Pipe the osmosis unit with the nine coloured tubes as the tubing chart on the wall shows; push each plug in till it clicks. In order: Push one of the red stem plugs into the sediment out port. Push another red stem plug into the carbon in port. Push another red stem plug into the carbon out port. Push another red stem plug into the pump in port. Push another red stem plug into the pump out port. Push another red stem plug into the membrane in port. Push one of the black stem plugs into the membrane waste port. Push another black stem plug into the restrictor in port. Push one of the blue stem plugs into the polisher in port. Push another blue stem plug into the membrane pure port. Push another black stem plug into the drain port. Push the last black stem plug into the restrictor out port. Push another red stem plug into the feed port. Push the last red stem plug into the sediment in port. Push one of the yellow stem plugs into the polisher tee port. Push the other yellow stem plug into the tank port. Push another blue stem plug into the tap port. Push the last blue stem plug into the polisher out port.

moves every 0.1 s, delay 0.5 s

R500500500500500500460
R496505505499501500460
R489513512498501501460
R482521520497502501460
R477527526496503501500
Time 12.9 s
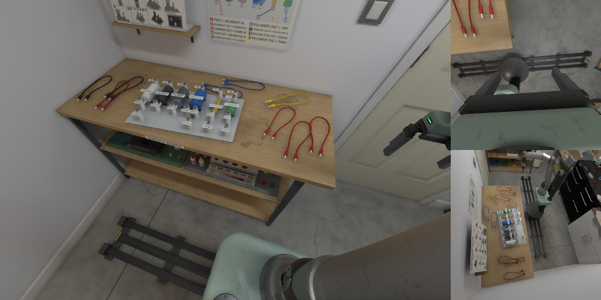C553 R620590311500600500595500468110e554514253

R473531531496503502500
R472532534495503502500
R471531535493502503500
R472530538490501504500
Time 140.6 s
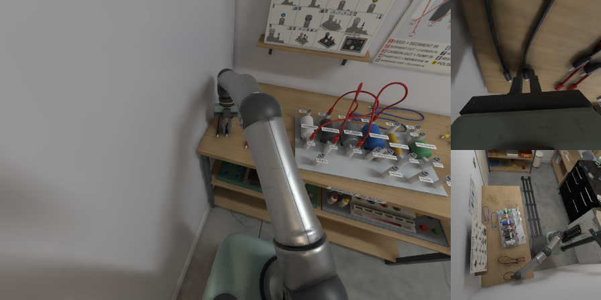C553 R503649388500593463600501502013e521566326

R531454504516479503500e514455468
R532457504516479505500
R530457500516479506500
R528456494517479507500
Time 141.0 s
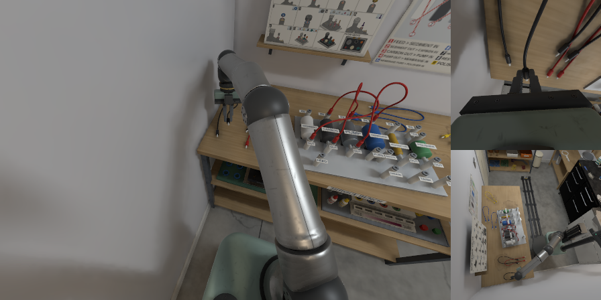C553 R505630390502595468600501508013e523560323

R524453486516480509500
R521451481515481510500
R518451477514482511500
R515451473513484512500
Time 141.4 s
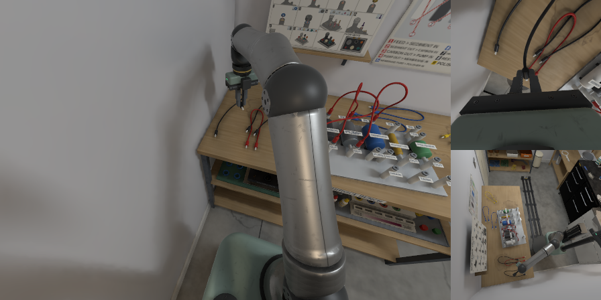C553 R519610392503600492592501539013e529542310

R513452470512485513500
R512452468511485513500
R511452467510486513500
R510452467509486513500
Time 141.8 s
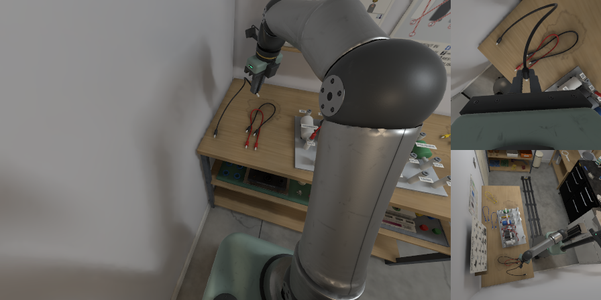C553 R529590386488598515576500565013e541525290

R508454466508487513500
R507456467507488514500
R506461470505489513500
R505466474504490511500
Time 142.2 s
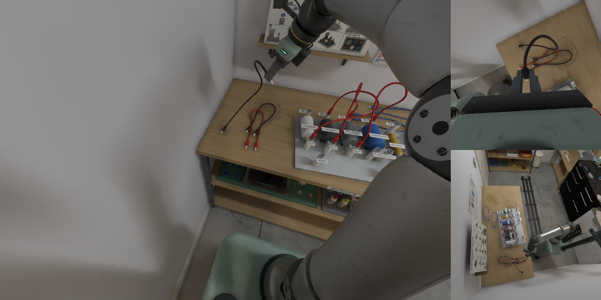C553 R535568372465589527560499580013e548517268

R504472478503492509500
R503478482502494507500
R502488491501497504500
hold
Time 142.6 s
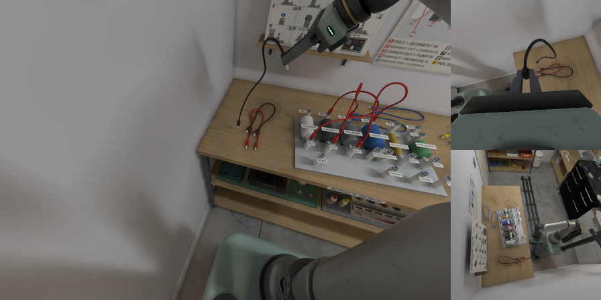C553 R539548357443577529544499590013e548514255

R500500500
hold
hold
B500499500
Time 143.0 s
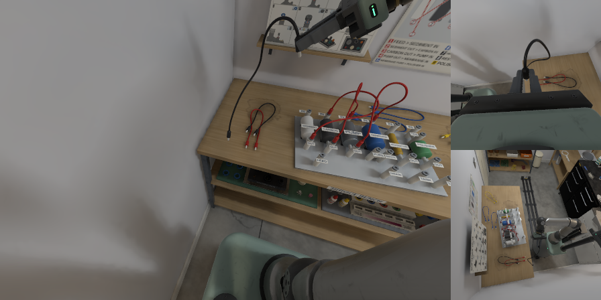C553 R540537349431568526534499594013e548514251

B500493500
B500481500
B500468500
B501456500
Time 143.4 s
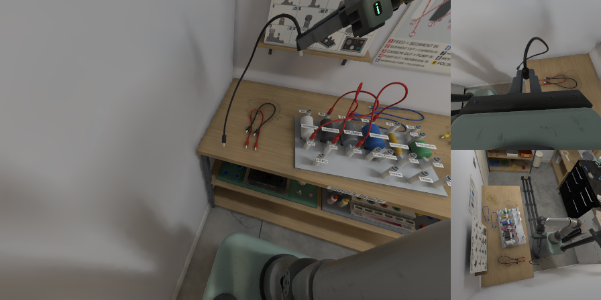C553 R540536348431568525534499594013e548514251

B501447500
B500441500
B501440500
B501443500
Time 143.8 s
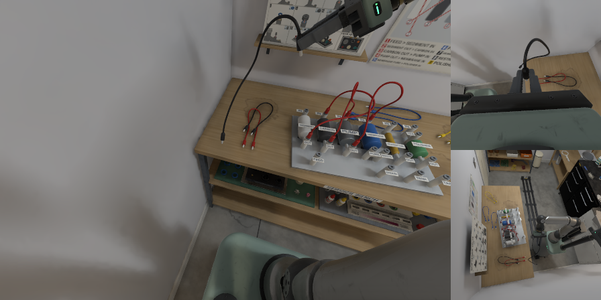C553 R540537348431568525534500594013e547514251

B500449499
B501458499
B501470500
B500483500
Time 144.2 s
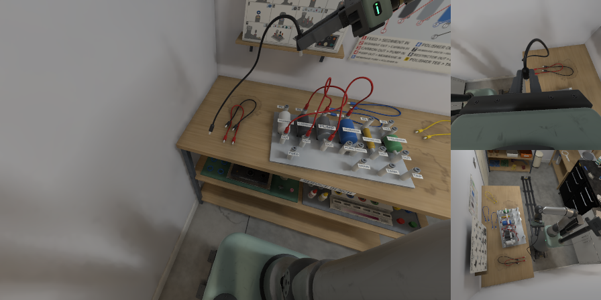C553 R540536348431568526534499594013e545514252

hold
hold
hold
hold
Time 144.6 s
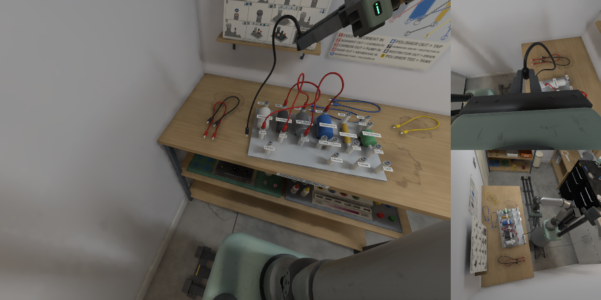C553 R540537348431568526534500594013e546514251

hold
hold
hold
hold
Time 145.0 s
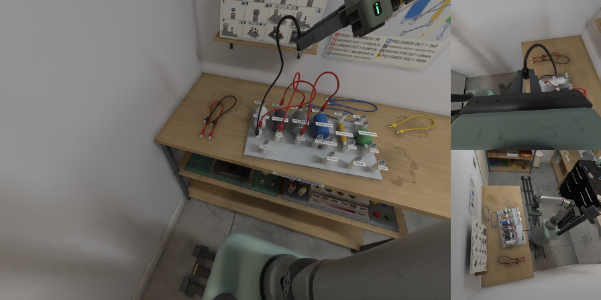C553 R540537348431568525534500594013e549514250

R509497492500502499500
R519493483500504499500
R527489474499507499500
R533488471499508498500
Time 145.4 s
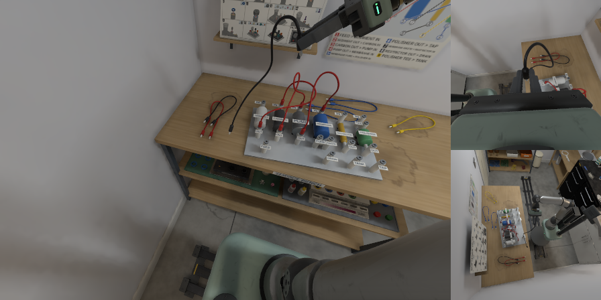C553 R540537348431568525534500594013e548514251

R539487467499510497500
R542488467498511498500
R544489468498513499500
R546491471499514499500
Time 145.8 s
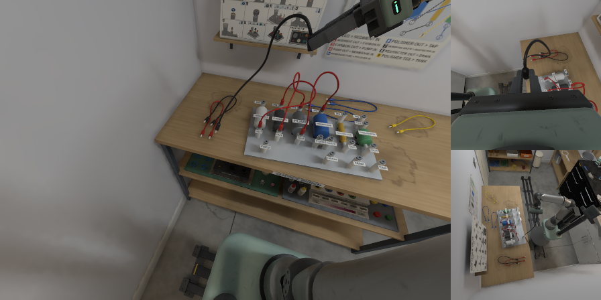C553 R546535343433568528538499592013e548514248

R546494474500515499500
R545498479500516500500
R543503487500517501500
R540507494501517501500
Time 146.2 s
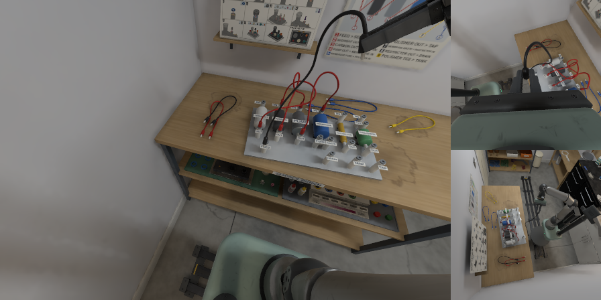C553 R563529329440571537553500585013e546514239

R534511501502516501500
R529512506503516501500
R523513510503514502500
R517513512503511502500
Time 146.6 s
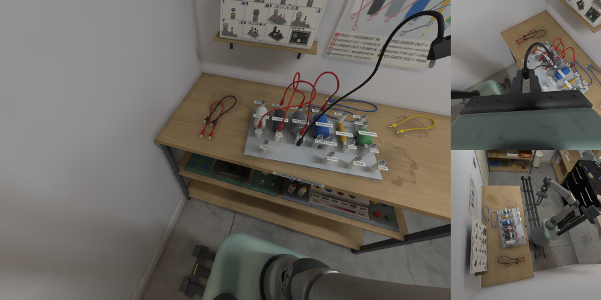C553 R583527319451571550571500570013e545514236

R512511511503509501500
R508509509503507500500
R504505505
hold
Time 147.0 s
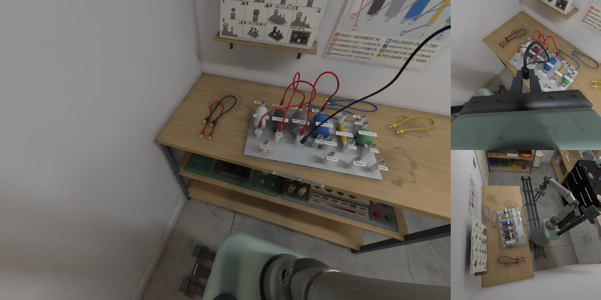C553 R598532320463568563586500551013e545514236

hold
hold
hold
hold
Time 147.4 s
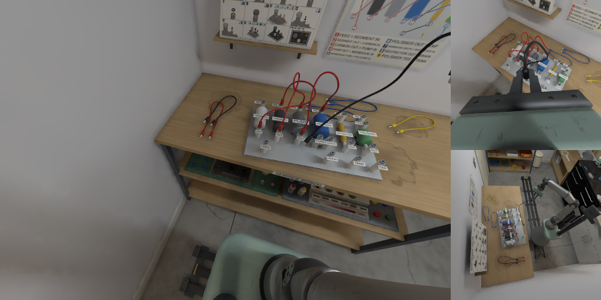C553 R602536324470565570592499540013e545514236

R499499500
hold
hold
R500500501
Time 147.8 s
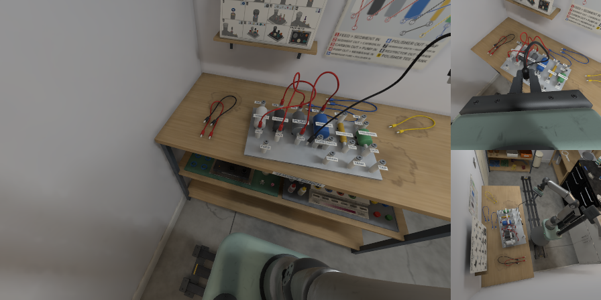C553 R603537324470565570592499540013e545514236

hold
R500500500
hold
hold
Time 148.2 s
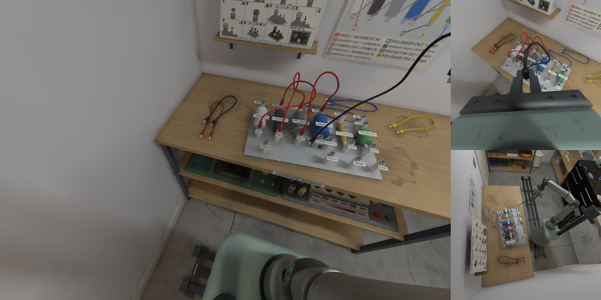C553 R602536324470565570592499540013e544514236

hold
hold
hold
hold
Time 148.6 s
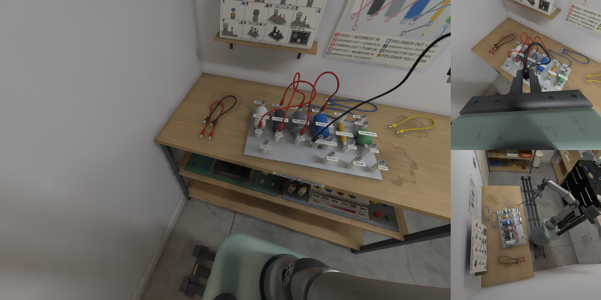C553 R602536324470565570592499540013e545514236

hold
hold
hold
hold
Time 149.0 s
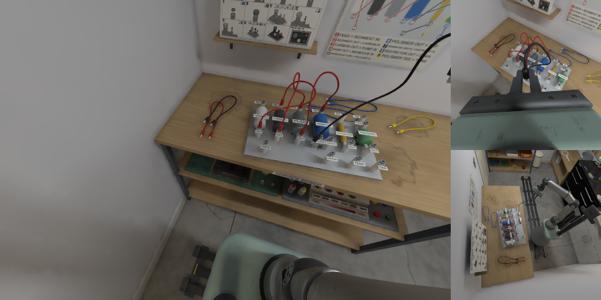C553 R602536324470565570592499540013e545514236

hold
hold
R500514500
R500528499
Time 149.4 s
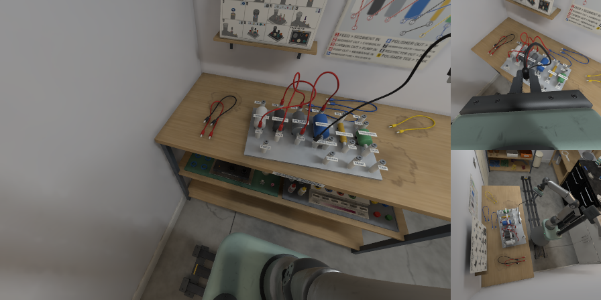C553 R602536324470565570592499540013e545514236

R500539499
R500547499
R500551499
R499552498
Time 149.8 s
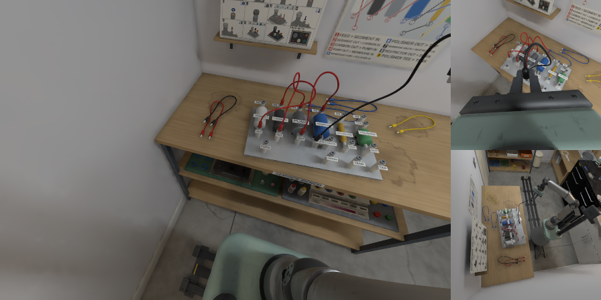C553 R602537324470565570592499540013e545514236

R500552499
R500552500500501500500
R500553500
R500552502
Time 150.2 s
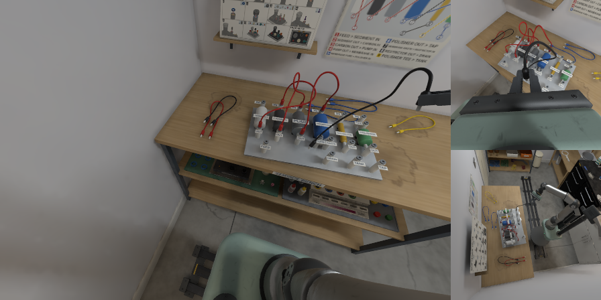C553 R602556324470565570592499540013e544514234

R502550507502500501500
R502548514505500503500
R504544523508500504500
R505538532510500504500
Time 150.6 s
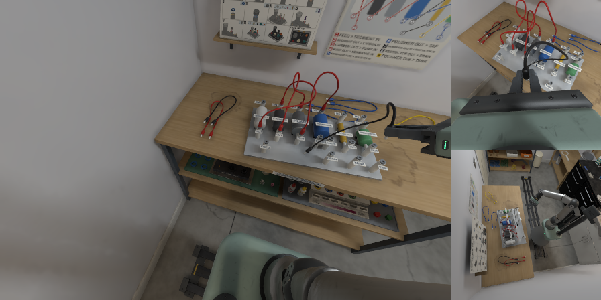C553 R602579324470565570592499540013e546514236

R507528540511500504500
R508518546512501505500
R508511548511501504500
R508507546509500504500
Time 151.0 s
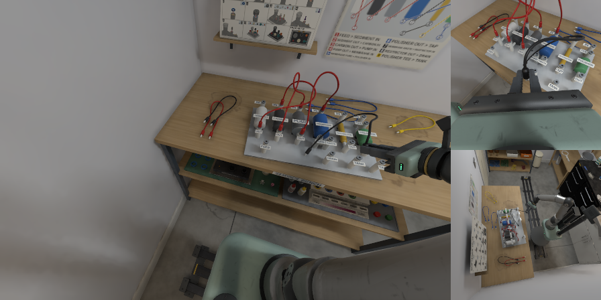C553 R603601328468560573592500540013e554514248

R506508540507500503500
R505511533505501502500
R503511523503501501500
R502510515502500501500
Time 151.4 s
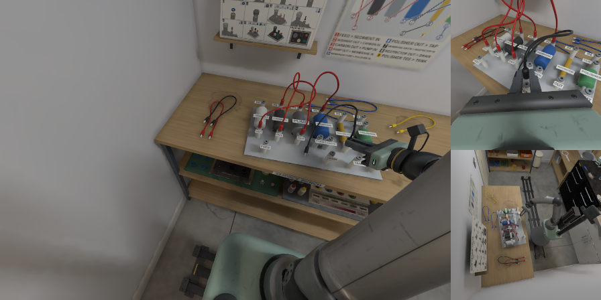C553 R606612346465545582592500540013e568520270

R501506508
hold
hold
hold
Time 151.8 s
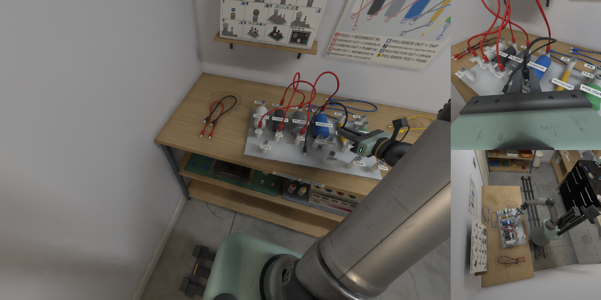C553 R608617362463536586592500539013e576527284

hold
hold
R500501500
R500502500
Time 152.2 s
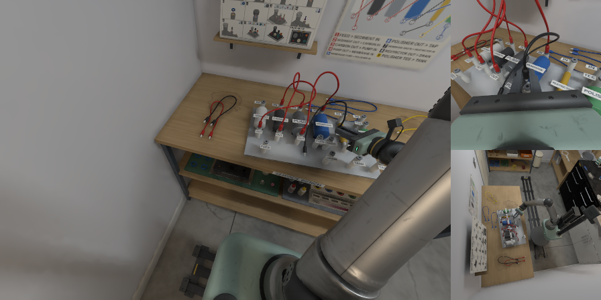C553 R609619365463535586592500539013e578530288

R500504500
R500505499501500500500
R500505499
R500505500
R500504500
R500504500501500500500
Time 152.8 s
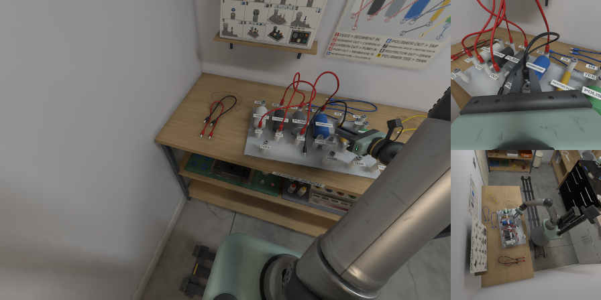C553 R609620365463535586592500539013e578530288

R500504500
R500505500
R500505500
R500505500
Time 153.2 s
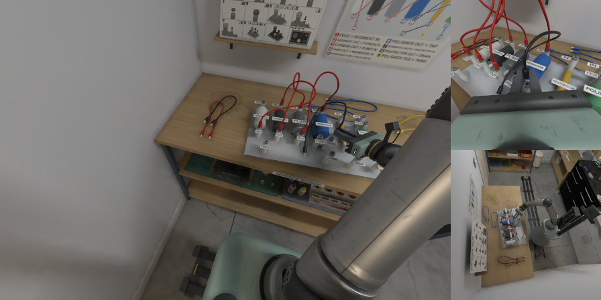C553 R609622365463534586592500539013e579531289

R500505500
R500506500
R500506500
R500505500
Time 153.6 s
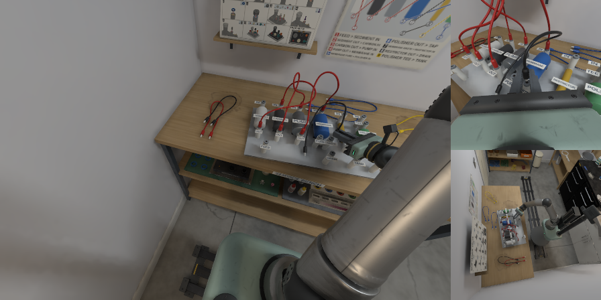C553 R609624365463533587592499539013e581532290

R500506500
R500507500
R500507500
R500508500
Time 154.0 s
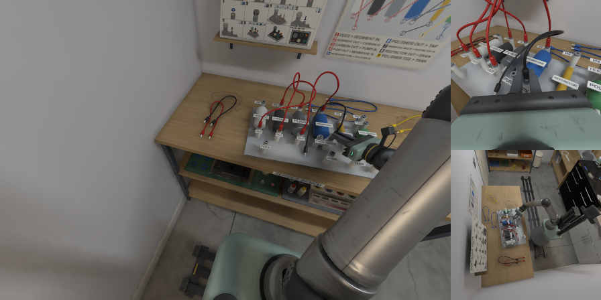C553 R609626365463533587592499540013e582534291

R500509501
R500510501
R500509500
R500508500
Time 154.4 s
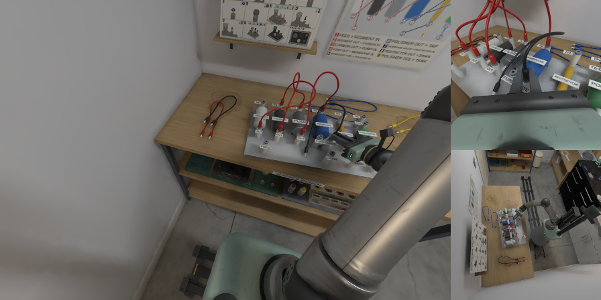C553 R609628365463532587592499540013e583535292

hold
R500506500
R500504500
R500501500
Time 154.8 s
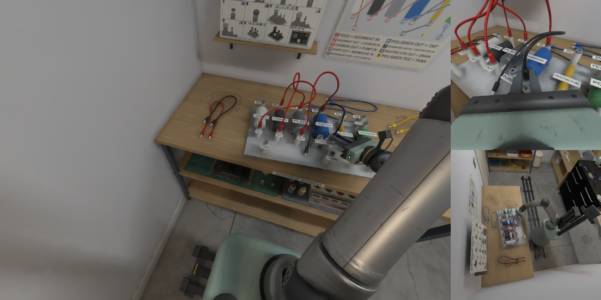C553 R609629365463532587592499540013e584536293

R500499500
hold
hold
R500499500500500500514
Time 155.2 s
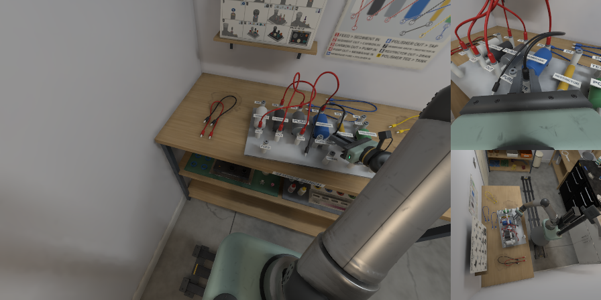C553 R609629365463532587592499540013e584536293

hold
hold
hold
R503497493500500500503
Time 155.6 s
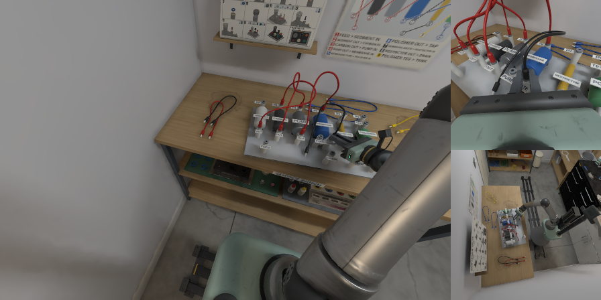C553 R609629365463534587592500539013e583535293

R507491483
R511482474499501499500
R512471469497503499500
R509460473494505499500
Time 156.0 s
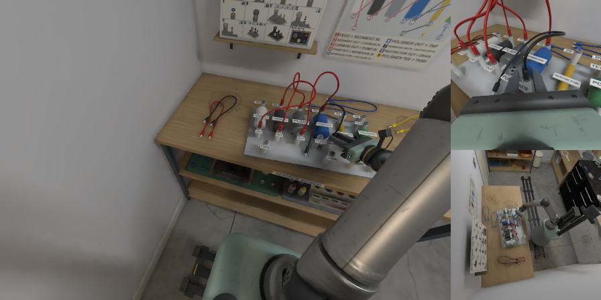C553 R609629365463534587592500539027e583535292

R504450484491508498500
R498445493488510497500
R494444497486511497500
R486448500485512499500
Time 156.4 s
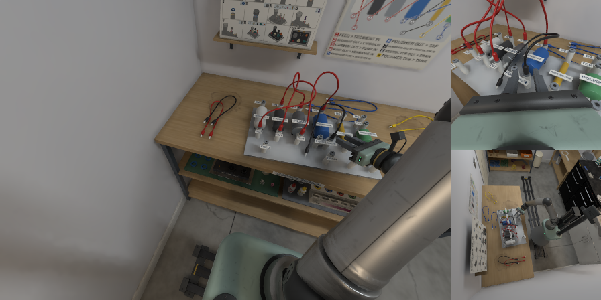C553 R612623357465535587592499538030e582532288

R474454503485511500500
R462470507484510501500
R452493510484508502500
R455517510481507503500
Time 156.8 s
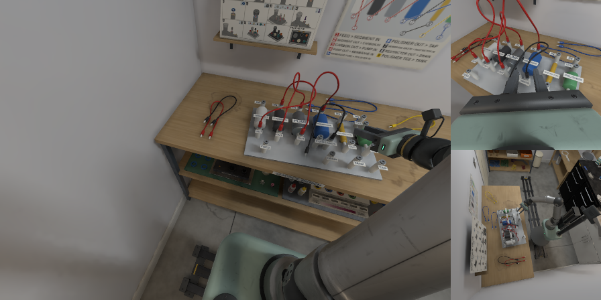C553 R613601350477549584597501526030e566519269

R469538508477507504500
R485551506474507504500
R495557502473507505500
R500557501475507505500
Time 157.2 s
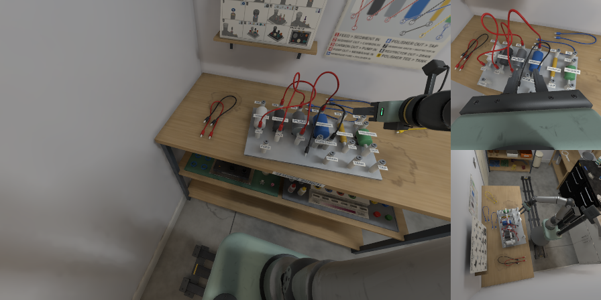C553 R600585352490568573599505510030e551514247

R502554502479507505500
R501547502484505504500
R500540502489503503500
R499531502493502502500
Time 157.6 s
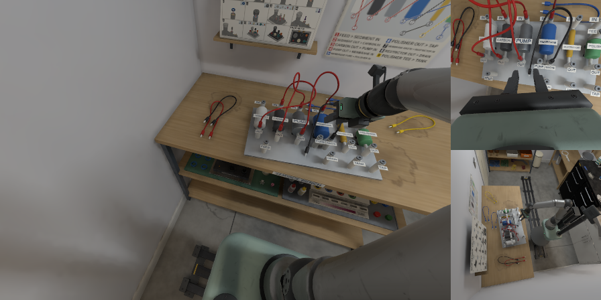C553 R588602355492588546599511496030e551514253

R498524502496502501500
R498515502
R499506501
hold
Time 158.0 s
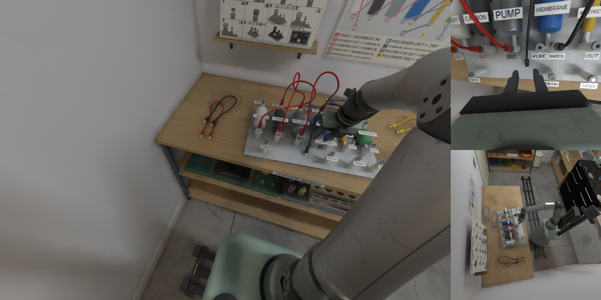C553 R589624356488597520598515484030e557519275

hold
R499509501
R497518502499501501500
R496523503
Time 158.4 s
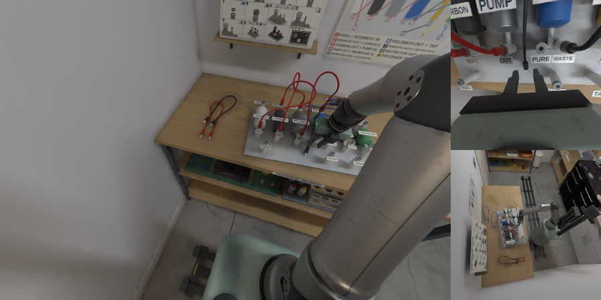C553 R588633357487598515597516481030e559523284

R497521503
R497518502
R498514502
R499507501
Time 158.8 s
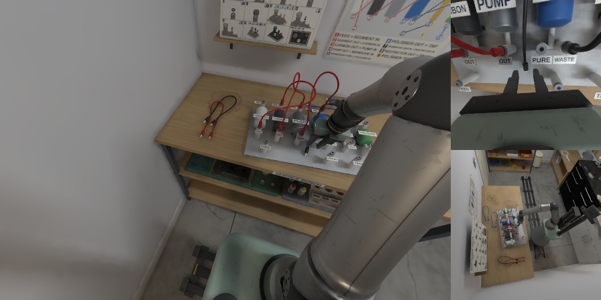C553 R588636357487598515597516481030e560524285

hold
hold
R500500500500500500470
hold
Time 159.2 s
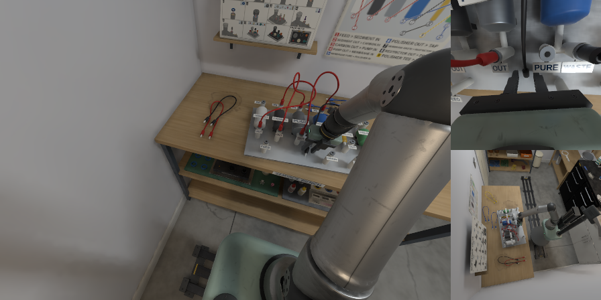C553 R586645358486598514597516480030e562527290

hold
hold
hold
hold
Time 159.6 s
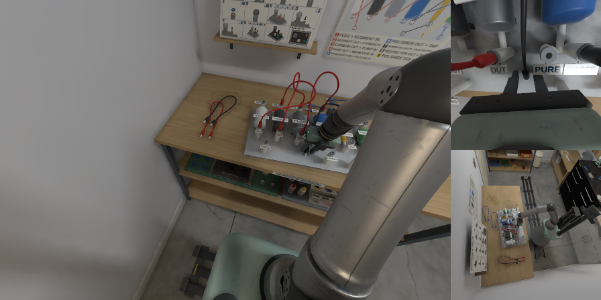C553 R586646359486598514597516480030e562527291

R501487499
R501472499
R501459499501499500500
R501452499502498499500
R500446499506494497500
R501444501511489495500
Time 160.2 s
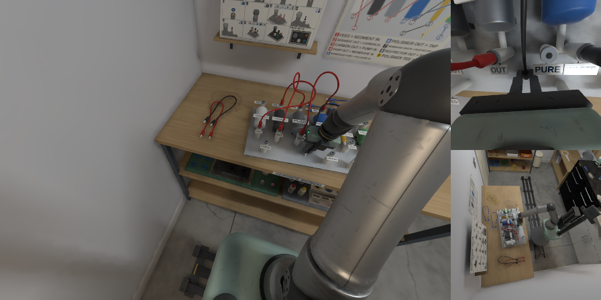C553 R586646359486598514597516480014e562527291

R510449507515484495500
R521458515517482496500
R533472524516481498500
R542483531515481499500
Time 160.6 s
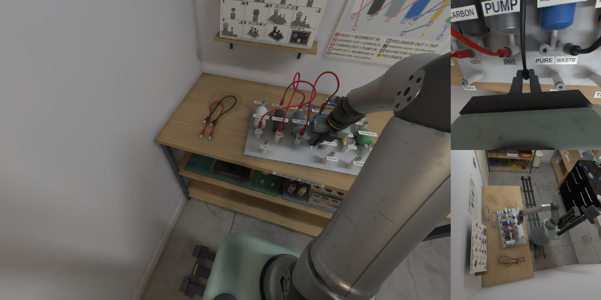C553 R587629358487598516597516482014e559522282

R547493534514482500500
R547498534513484501500
R545501535514484503500
R544503537515484504500
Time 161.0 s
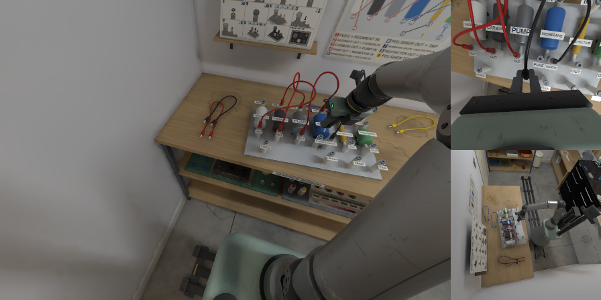C553 R591607361488594533599510506013e557517269

R541505539517485506500
R537509540519486507500
R531515537518488508500
R524520531515491509500
